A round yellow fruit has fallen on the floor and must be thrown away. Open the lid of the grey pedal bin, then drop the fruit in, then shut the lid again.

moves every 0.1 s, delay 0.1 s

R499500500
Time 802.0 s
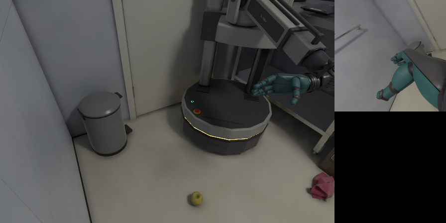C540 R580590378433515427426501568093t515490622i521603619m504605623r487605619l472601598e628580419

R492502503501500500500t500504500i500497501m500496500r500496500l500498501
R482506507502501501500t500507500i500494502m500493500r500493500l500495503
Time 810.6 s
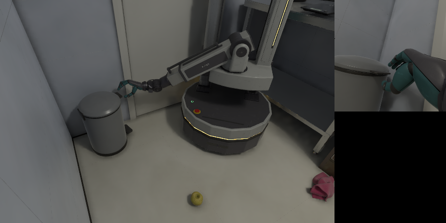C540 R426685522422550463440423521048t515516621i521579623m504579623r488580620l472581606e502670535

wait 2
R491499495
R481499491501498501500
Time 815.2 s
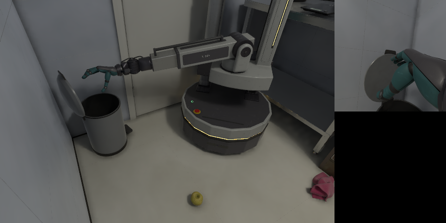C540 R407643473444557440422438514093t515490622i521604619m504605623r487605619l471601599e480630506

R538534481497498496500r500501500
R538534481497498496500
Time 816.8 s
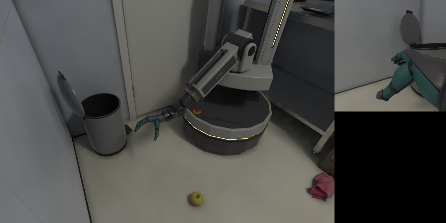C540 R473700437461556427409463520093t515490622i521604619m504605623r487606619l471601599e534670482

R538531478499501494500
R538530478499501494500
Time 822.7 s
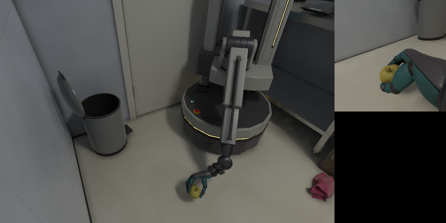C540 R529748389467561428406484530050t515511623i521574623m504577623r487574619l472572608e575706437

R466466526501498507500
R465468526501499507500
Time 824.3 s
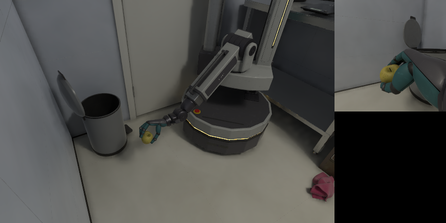C540 R466696437453557433415451517049t515512623i521574623m505577623r488574620l472572608e528668481

R462473529504501505500
R462474529503501505500
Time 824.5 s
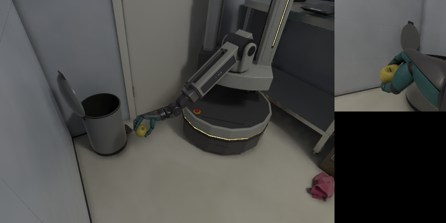C540 R457690444451558435417447516049t515512623i521574623m505577623r488574620l472572608e521664486

R461476529504501505500
R460477529504501505500
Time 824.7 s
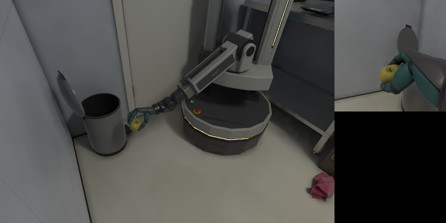C540 R449684450448558437419444515049t515512623i521574623m505577623r488574620l472572608e515661491

R460478530504501505500
R460480531504501506500
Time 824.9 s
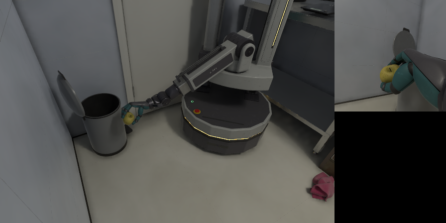C540 R440679457446558439421440513049t515512623i521574623m505577623r488574620l472572608e507658495

R459483532505501505500
R459488532505501504500
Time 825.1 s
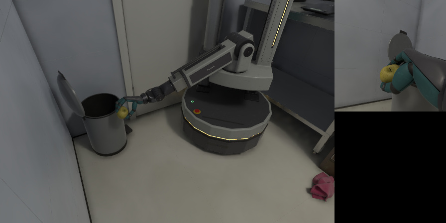C540 R431675464444558441423437511049t515512623i521574623m505577623r488574620l472572608e500656500

R458493533505501504500
R458500533505500504500
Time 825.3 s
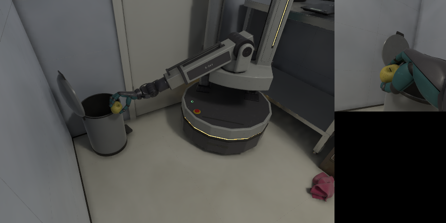C540 R422673471442559443425435509049t515512623i521574623m505577623r488574620l472572608e492655506

R459507533505500504500
R461514533505499503500
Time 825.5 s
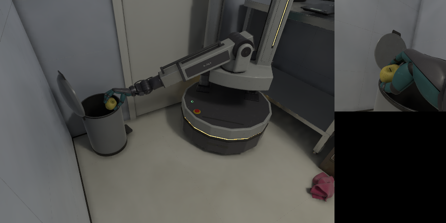C540 R413674479441559445427432506049t515512623i521574623m505577623r488574620l472572608e483657512

R463519532505499502500
R469520527504499501500
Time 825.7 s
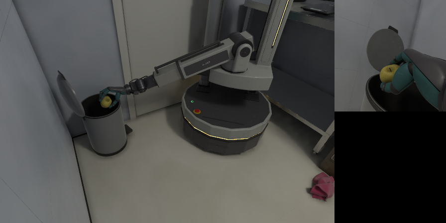C540 R404677486440560447428431503049t515512623i521574623m505577623r488574620l472572608e474661518

R477516521503499501500
R485510514502500501500
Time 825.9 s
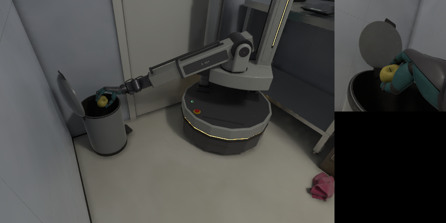C540 R398682492440561448428430500049t515512623i521574623m505577623r488574620l472572608e469664522

R494504506
R499500501501500500500
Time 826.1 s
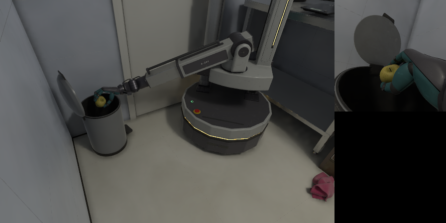C540 R395684494440561448429430499049t515512623i521574623m505577623r488574620l472572608e467665524

hold
hold
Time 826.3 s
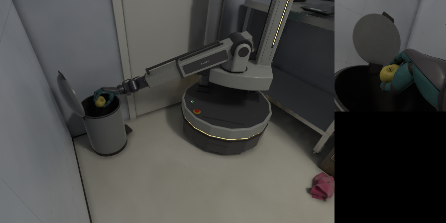C540 R395684494440561448429430499049t515512623i521574623m505577623r488574620l472572608e467665524

hold
hold
hold
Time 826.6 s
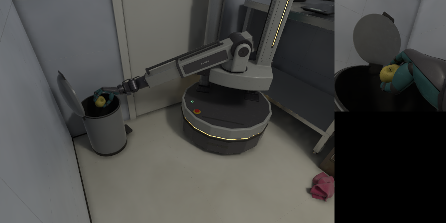C540 R395684494440561448429430499049t515512623i521574623m505577623r488574620l472572608e467665523

R501499500t499523494r500495499
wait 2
R500499499
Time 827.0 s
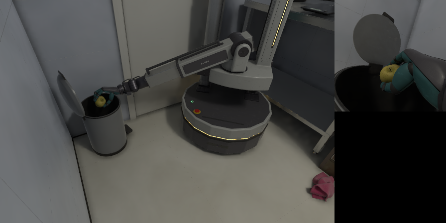C540 R396684494440561448429430499049t515512623i521574623m505577623r487573619l472572608e467665524

hold
Rt499517497i500488498m500495499r501497500
Rt500506500i500496500m500498500r500499500
R500498500t500499500i500501500m500501500r500501500
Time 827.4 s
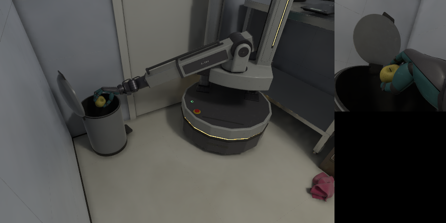C540 R396684494440561448429430499050t515511623i521574623m505577623r488574620l472572608e467665523

Rl500501500
R501497500i500501500m500501500r500501500l500502500
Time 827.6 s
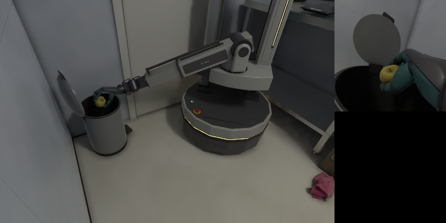C540 R395683494440561448429430499053t515509623i521575623m505578623r487575620l472572608e467665523

Rt500500499i500501500m500501500r500501500
R500498499t500498499i500503500m500503500r500503500l500504500
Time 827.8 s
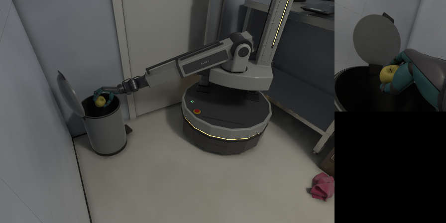C540 R396683494440561448429430499054t515509623i521576623m505579623r487575620l472573608e467664523

R500498499t500496499i500509500m500507500r500508500l500509499
Rt500494499i500513500m500510500r500514500l500511498
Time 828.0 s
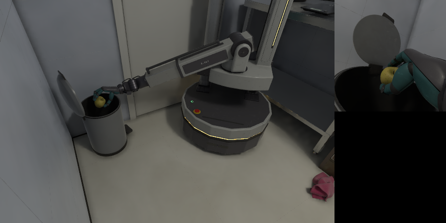C540 R396682494440561448429430499059t515507622i521579623m505582623r487578620l472576607e467664523

Rt500493500i500513499m500511500r500515500l500514496
R500500500t500493500i500511498m500511500r500513500l500514495
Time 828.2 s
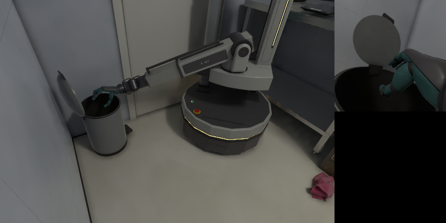C540 R396682494440561448429430499071t515503622i521588623m505589623r487588620l472584606e467664523

Rt500492500i500510498m500511500r500510500l501509497
Rt500495500m499507500r500508500l500508497
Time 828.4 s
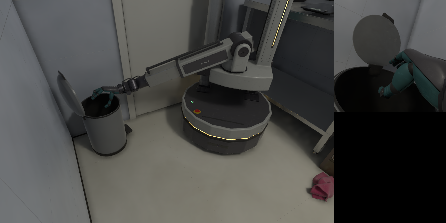C540 R396682494440561448429430499081t515498622i521594622m505595623r487595620l472593603e467664523

Rt500498500l500505498
hold
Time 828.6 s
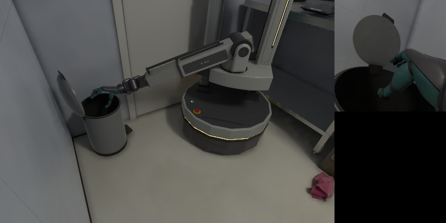C540 R396682494440561448429430499087t515496622i521597621m504599623r487599620l472596601e467664523

R499496499501500500500t500502500i500497501m500498500r500498500l500496502
R497486497503499501500t500506500i500493502m500494500r500494500l500492503
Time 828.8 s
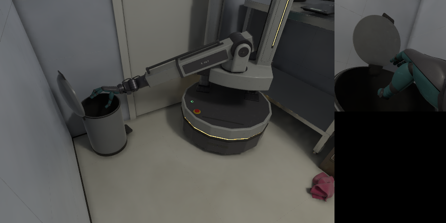C540 R395682494440562449429430498087t515496622i521597621m504599623r487599620l472596601e467663523

R494474495505498502500t500509500i500490502m500491500r500491500l500490504
R492463492507498503500t500511500i500489502m500489500r500490499l500491503
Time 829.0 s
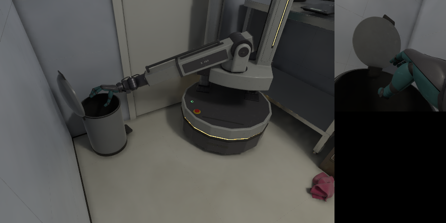C540 R394677493440563450430429495077t515501622i521591622m504594623r487594620l472590604e466658523

R490455491508498503500t500511500i500489501m500489500r500490499l500494502
R489450490509497503500t500509500i500495500m500489500r500490500l500498501
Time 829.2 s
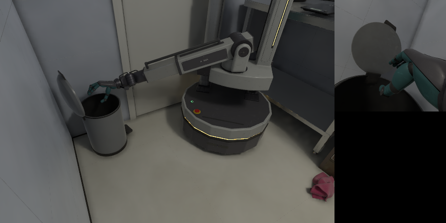C540 R392667492439564453431428489064t515507622i521585623m504587623r487588619l472585605e464650521

R489449489509497504500t500507500m500495500r500495500l500498501
R489449489509498504500t500506500i500499500m500496500r500495500l500497501
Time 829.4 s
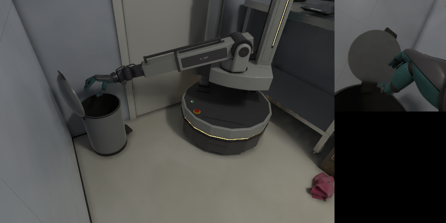C540 R390656489439566456434427483055t515512622i521582623m504581623r487583619l472585606e462640520

R488449488510498504500t500499500i500497500r500497500
R486450487510498504500t500500499
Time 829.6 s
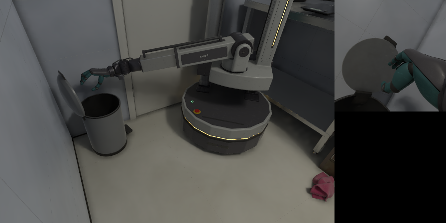C540 R387646487438568460436427476051t515515622i521581623m504580623r487581619l472582606e459630518

R484451485511498505500t500501500
R483453481511497505500t500504499i500501500m500498499
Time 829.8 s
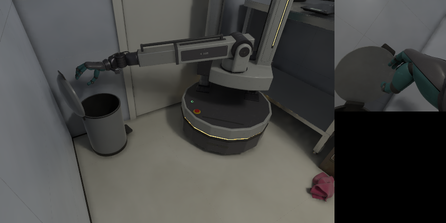C540 R383635484436569465438427469051t515514622i521580623m504580623r487580619l472581606e456620515

R479457478512497504500t500499500i500501500m500499500
R473464473512498504500t500501500i500499500
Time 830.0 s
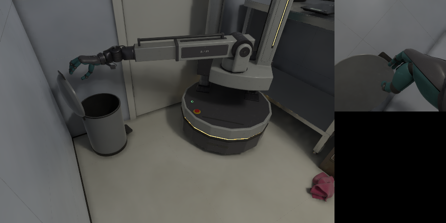C540 R379626480435570470441429461049t515516622i521580623m504579623r487580619l472581606e451611511

R472477470512498503500t500506500i500496500m500498500
R475495473513498502500t501516497i500491499m500495499
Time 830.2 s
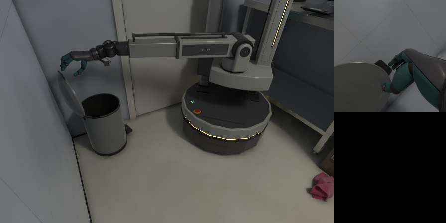C540 R373620474434571475443432454048t515516622i521579623m504579623r487580619l472581606e444605505

R482510480511498501500t500499500i500501500m500501500
R492518491507499501500t500495501i500503500m500502500
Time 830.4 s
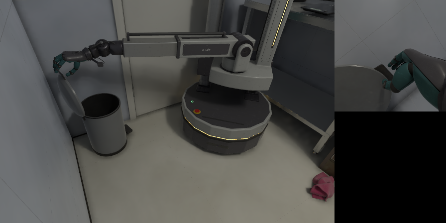C540 R368622470434573481444436448035t516525620i521574623m504576623r487580619l472581606e439604500

R499518497505500500500
R502510499
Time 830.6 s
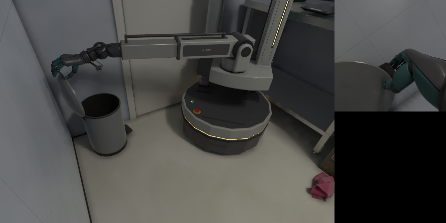C540 R368626469434573483444438445047t515517622i521579623m504579623r487580619l472581606e439607499

R501502499t500499500
hold
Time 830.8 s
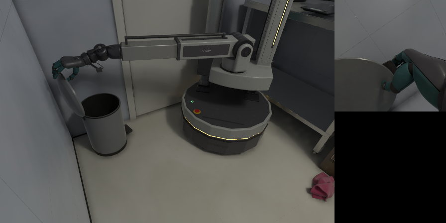C540 R368627469434574484444438445048t515516622i521579623m504579623r487580619l472581606e439608499

hold
R508499507498500501500
R517498515497500502500
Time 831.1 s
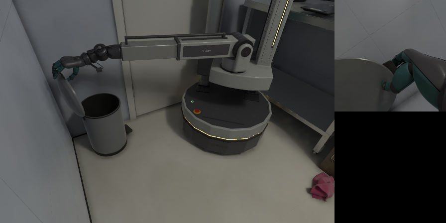C540 R368627469434573483444438445048t515516622i521579623m504579623r487580619l472581606e440608500

R526499524496500502500
R532501530495500502500i500499500
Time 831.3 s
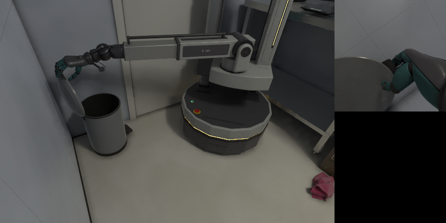C540 R373627474433572481445435447048t515516622i521580623m504579623r487580619l472581606e446609505

R536504534494501503500
R537508535494501503500
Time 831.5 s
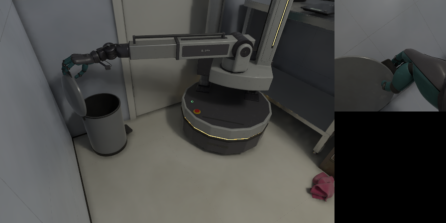C540 R380627481432570479447432450048t515516622i521580623m504579623r487580619l472581606e454612512

R536513534495500503500
R535516534495500503500i500499500
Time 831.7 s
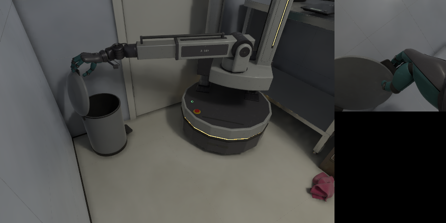C540 R388629488430567476448429453048t515516622i521579623m504579623r487580619l472581606e463616519

R534521533495500503500
R533525531495500503500
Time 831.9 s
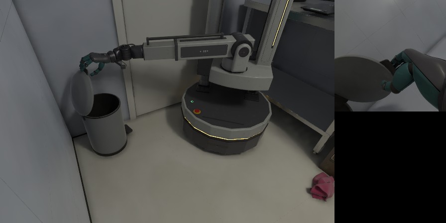C540 R396632495428564474450425456048t515516622i521579623m504579623r487580619l472581606e471621525

R530531529496501503500
R528535527496501503500
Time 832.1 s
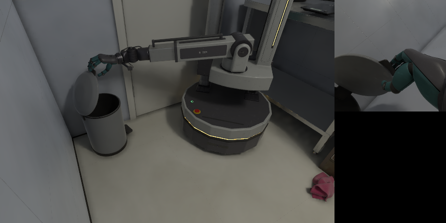C540 R403638502426561472452423459048t515516622i521579623m504579623r487580619l472581606e478628531

R524540522496501503500
R520544519496500503500
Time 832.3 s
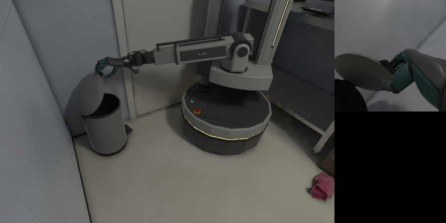C540 R408646508424558470454420462048t515516622i521579623m504579623r487580619l472581606e483636535

R515547515497500502500
R512549511497501502500
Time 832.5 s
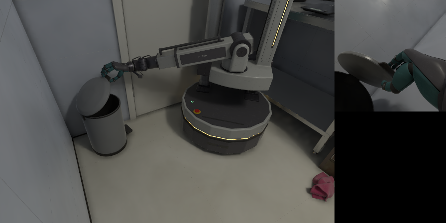C540 R412655511423555469456418464048t515516622i521579623m504579623r487580619l472581606e486646538

R509547508497501502500
R506542506498500501500
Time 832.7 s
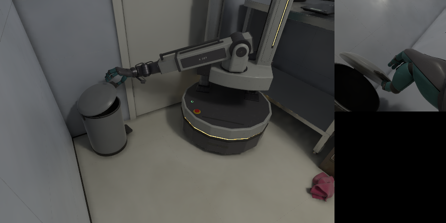C540 R415666514421553468457416467048t515516622i521579623m504579623r487580619l472581606e488656539

R504536503499500501500
R502528501499500501500
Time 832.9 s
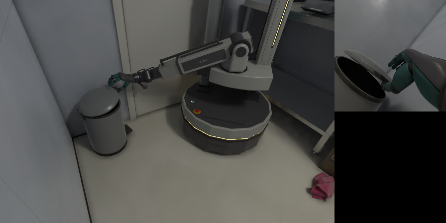C540 R416674515421551467458415468049t515515622i521579623m504579623r487580619l472581606e488663540

R501522500499500500500
R501516500
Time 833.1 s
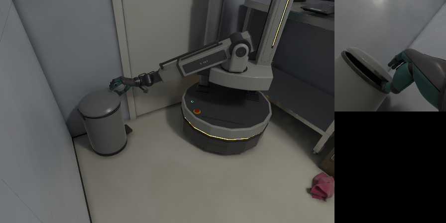C540 R416680515420550467459414469049t515515622i521579623m504579623r487580619l472581606e488668540

R501509500500501500500
hold
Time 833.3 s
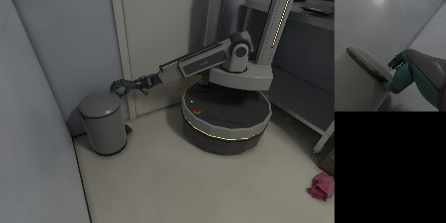C540 R416683515420550467459414470048t515516622i521579623m504579623r487580619l472581606e488670540

hold
hold
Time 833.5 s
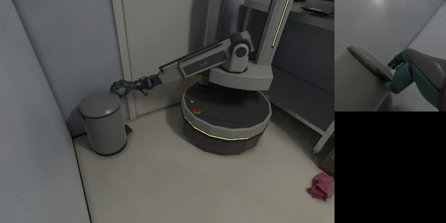C540 R416683515420550467459414470048t515516622i521579623m504579623r487580619l472581606e489670540

R506500505t500497500i500504500m500504500r500503500l500503499
R514499513t500493500i500508500m500507500r500507500l500506498
